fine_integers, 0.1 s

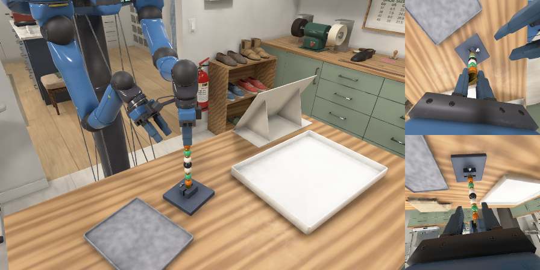R 554 -148 242, 67 15 -73, -22 98 0, 42. L 650 -126 256, 0 0 -100, -76 65 0, 21. Base. Camera 1186 -654 730, -57 64 -52, 75 67 0
55351,-14795,24175,-2611,23789,1044,4219,64984,-12642,25552,13056,-28557,7,2101,0,0,0

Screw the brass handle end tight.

55367,-14795,24168,-2608,23785,1043,4219,64998,-12666,25530,5891,-30840,-1,1222,10,8,2
